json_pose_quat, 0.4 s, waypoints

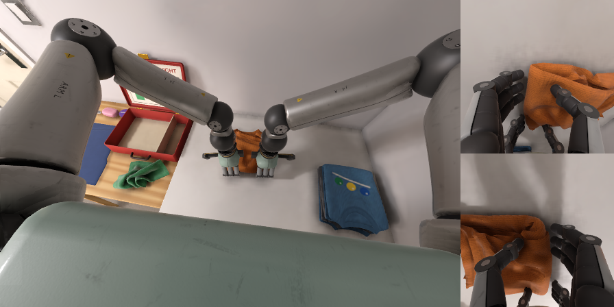R 437 -94 32, 11 -4 -99, -99 -8 -11, 44, tips 0 -32 145, 23 30 147, 0 30 146, -23 31 147. L 426 35 36, 13 -12 -98, 99 9 12, 44, tips 0 32 145, 23 -30 147, 0 -30 147, -23 -30 147. Base. Camera 122 8 649, 50 6 -86, 12 -99 0
{"right": {"position": [0.437, -0.094, 0.032], "rotation": [0.024, -0.734, 0.677, -0.055], "gripper": 0.044, "thumb": [0.000, -0.032, 0.145], "index": [0.023, 0.030, 0.147], "middle": [0.000, 0.030, 0.146], "ring": [-0.023, 0.031, 0.147]}, "left": {"position": [0.426, 0.035, 0.036], "rotation": [0.089, 0.675, 0.733, -0.003], "gripper": 0.044, "thumb": [0.000, 0.032, 0.145], "index": [0.023, -0.030, 0.147], "middle": [0.000, -0.030, 0.147], "ring": [-0.023, -0.030, 0.147]}, "base": [0.000, 0.000, 0.000]}

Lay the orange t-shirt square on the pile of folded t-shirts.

{"right": {"position": [0.438, -0.094, 0.027], "rotation": [0.027, -0.734, 0.677, -0.058], "gripper": 0.045, "thumb": [0.000, -0.033, 0.145], "ring": [-0.023, 0.030, 0.147]}, "left": {"position": [0.426, 0.035, 0.032], "rotation": [0.090, 0.678, 0.730, -0.003], "middle": [0.000, -0.031, 0.147]}, "base": [-0.001, 0.000, 0.000]}
